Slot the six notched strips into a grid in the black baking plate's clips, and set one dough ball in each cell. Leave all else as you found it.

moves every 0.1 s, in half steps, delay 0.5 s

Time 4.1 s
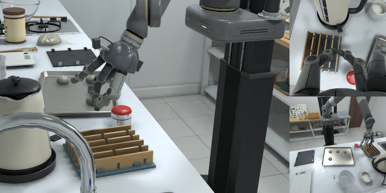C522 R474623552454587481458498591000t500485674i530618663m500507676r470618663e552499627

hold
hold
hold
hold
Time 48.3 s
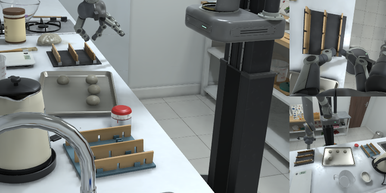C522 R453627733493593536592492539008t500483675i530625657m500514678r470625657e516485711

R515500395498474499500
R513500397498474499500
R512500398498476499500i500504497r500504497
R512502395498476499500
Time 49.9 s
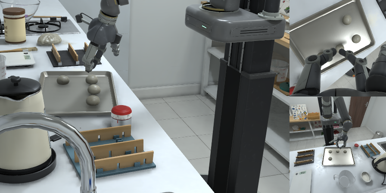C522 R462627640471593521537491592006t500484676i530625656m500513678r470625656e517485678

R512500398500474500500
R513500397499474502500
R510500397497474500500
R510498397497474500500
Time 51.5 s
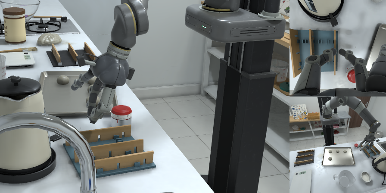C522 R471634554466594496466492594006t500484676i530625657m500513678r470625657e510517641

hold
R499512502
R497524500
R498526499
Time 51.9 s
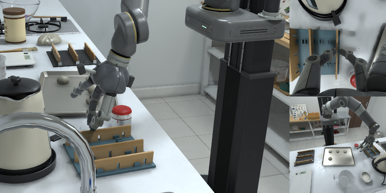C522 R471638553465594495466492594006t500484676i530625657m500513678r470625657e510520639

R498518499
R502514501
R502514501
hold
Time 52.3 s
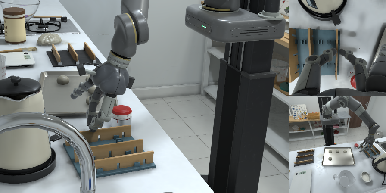C522 R471639554465594495466493594006t500484676i530625657m500513678r470625657e510520639

hold
R500498500
hold
Rt500503500m500490496
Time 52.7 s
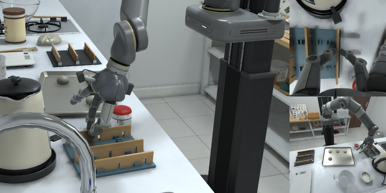C522 R471643553465594495466493594006t500484676i530625657m500514678r470625657e509523638

Rm500489496
Rt500503499m500489495
Rt500506498m500489495
Rt500508497
Rt500511496
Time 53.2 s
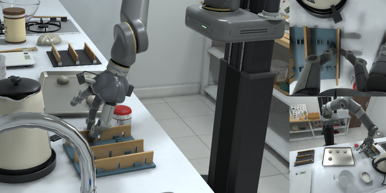C522 R471644553465594495466493594006t500484676i530625657m500514678r470625657e509524637

Rt500513495
Rt500514494
hold
hold
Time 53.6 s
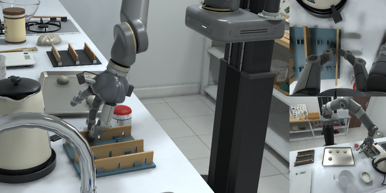C522 R471644553465594495466493594002t500484677i530625657m500509677r470625657e509524637

hold
hold
hold
hold
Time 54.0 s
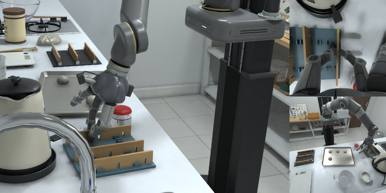C522 R471644553465594495466493594001t500487676i530625657m500511677r470625657e509524637

R500488500
R500476500
R500460500
R499448504
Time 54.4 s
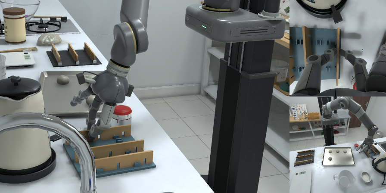C522 R471644553465594495466493594001t500487676i530625657m500511677r470625657e509524637

R496432520
R491426542
R484446572
R479476594501502498500
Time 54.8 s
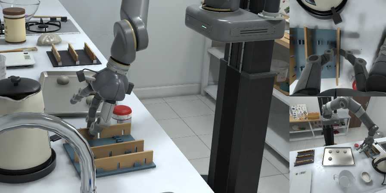C522 R470642553465594495466493594001t500488676i530625657m500511677r470625657e509522638

R475494604
R475498604e489460569
R477500606501502498500e492462569
R478500604e497464566
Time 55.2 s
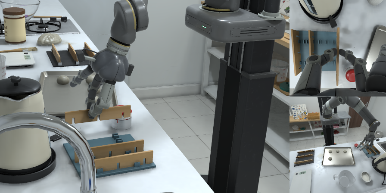C522 R470628558465593494466493594001t500488676i530625657m500511677r470625657e510512645

R478500604e502466564
R478500604e506468562
R477500603500502500500e507472560
R477500603
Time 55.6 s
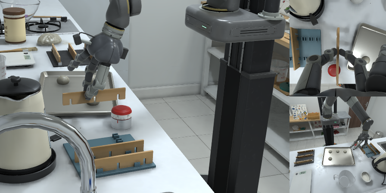C522 R465625579465594495466493594001t500488676i530625657m500511677r470625657e509501660

R478500604501502498500
R478498604
R478500604503502500500
R477500603
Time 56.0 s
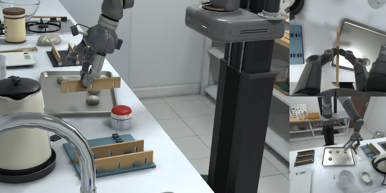C522 R460625602465594495467493594001t500488676i530625657m500511677r470625657e509493674

R477500603501502498500
R477500606
R477500606500502500500
R477500603500502500500
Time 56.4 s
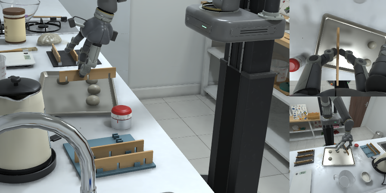C522 R456625625465594495468493594001t500488676i530625657m500511677r470625657e512487687

R477500603
R478500604500502500500
R478500604
R478500604
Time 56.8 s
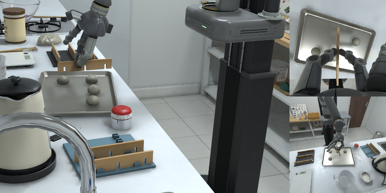C522 R451625648466594496469492595001t500488676i530625657m500511677r470625657e515484699

R477500603500502500500
R477500603
R478498604500502500500
R478500604
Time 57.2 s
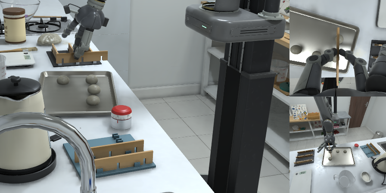C522 R446625671465594496470493595001t500488676i530625657m500512677r470625657e519482712

R477502603502502501500
R476504600
R481516588500502500500
R485530574
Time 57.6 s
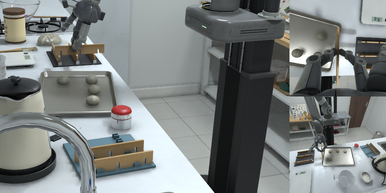C522 R441625694466594496471493595001t500488676i530625657m500512677r470625657e521484726

R490536544
R496532517
R500520503
hold
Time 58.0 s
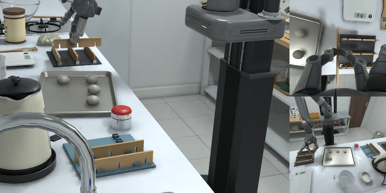C522 R436625717465594497472492596001t500488676i530625657m500512677r470625657e525489742

hold
hold
hold
hold
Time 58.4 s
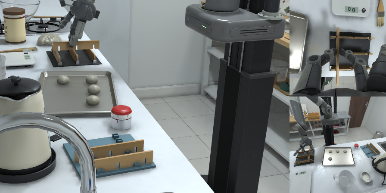C522 R434632728466594497472493596001t500488676i530625657m500512677r470625657e523496750

hold
R498506496503500500500
R498512493504502501500
R497512495
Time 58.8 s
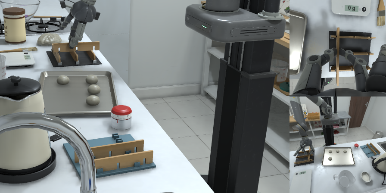C522 R434633728465594497473493596001t500488676i530625657m500512677r470625657e523496749

R498508499
R502508501
R500510500
R500514497
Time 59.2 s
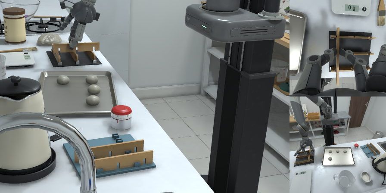C522 R434634728465594498473491596001t500488676i530625657m500512677r470625657e522496748

R500516500
R502516501
R500512500
R500510500
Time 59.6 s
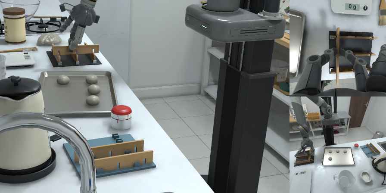C522 R434636727465594499473491596001t500488676i530625657m500512677r470625657e519496745

R500512500
R500514500
R501516498
R500516500
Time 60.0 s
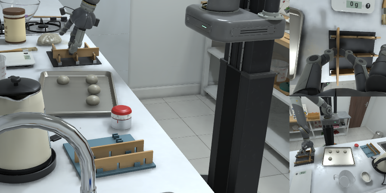C522 R434640727465594499473491596001t500488676i530625657m500512677r470625657e517497744

R500512500
hold
hold
hold
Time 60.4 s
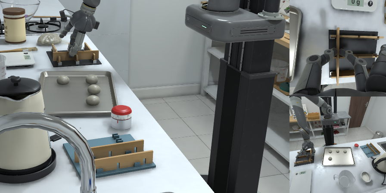C522 R434643727465594499473491596001t500488676i530625657m500512677r470625657e515498744

R500500500
hold
hold
Rt500491499m500505499
Rt500493498
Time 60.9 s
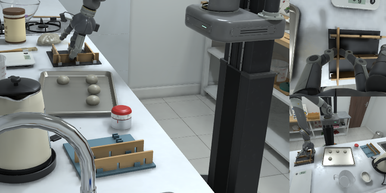C522 R434645727465594499473491596001t500488676i530625657m500512677r470625657e513499742

Rt500493498m500505499
Rt500490500m500507501
Rt500493501m500507501
Rt500495502m500505502
Rt500499501
Rt500500501
hold
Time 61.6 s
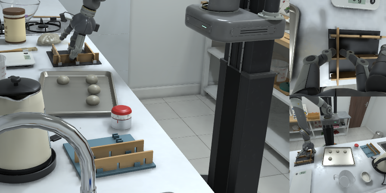C522 R434645727465594499473491596011t500482674i530625657m500516676r470625657e513499742

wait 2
R500482500t500505500m500495500
R501460498
R504436493t500505500m500495500
R508424478t500505500m500495500
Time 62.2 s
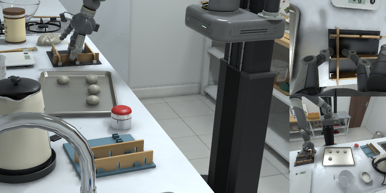C522 R434645727465594499473491596024t500475676i530625657m500523678r470625657e513499742

R516438446499498502500t500501500m500498500
R525464414t500506498i500497503m500491497r500497503
R530486395499498502500t500503500i500499500m500498500r500499500
R531498393499498504500t500506498i500498502m500492497r500498502
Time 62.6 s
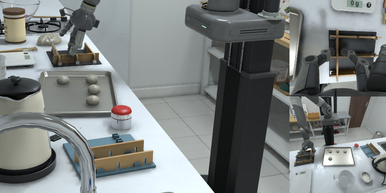C522 R434639727465594500474490596016t500479676i530625657m500519678r470625657e516497744

R533500398t500500501i500501499m500502501r500501499
R533500398497500503500i500504496r500504496
R533500398497498503500i500503497r500503497
R532500396497498503500i500503497r500503497
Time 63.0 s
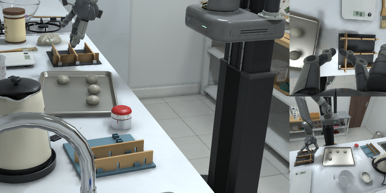C522 R438627713463593499473491596006t500483675i530624657m500512677r470624657e523488738

R533502398e496498452
R533500398499500504500i500504496r500504496e492502462
R532500399499498504500
R530500398497498503500
